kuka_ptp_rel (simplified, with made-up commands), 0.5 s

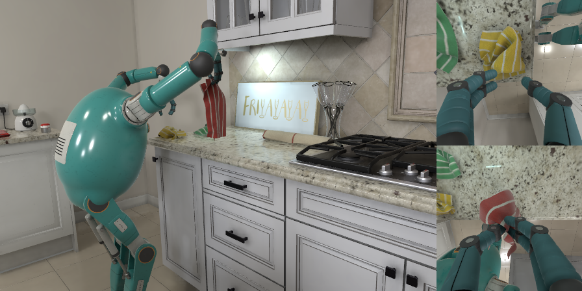R joints 145 88 -77 98 -57 111 -44, 412 -280 1228, 14 9 -99, 8 -99 -8, 0, tips 0 -12 145, 12 0 146, -12 0 146. L joints 126 78 -75 119 -63 94 -114, 397 183 1058, 0 -1 -100, -100 8 0, 41, tips 0 30 145, 12 -28 147, -12 -29 146. Torso joints 420. Base. Camera -571 -1621 1242, 58 79 -19, 80 -60 -3

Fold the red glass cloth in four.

R: PTP_REL {A1 1.69, A2 1.60, A3 -2.38, A4 0.20, A5 0.02, A6 0.11, A7 -1.40}
L: PTP_REL {A1 -0.13, A2 -0.07, A3 -0.08, A4 -0.04, A5 -0.08, A6 -0.09, A7 -0.04}
L: GRIP(40.9)
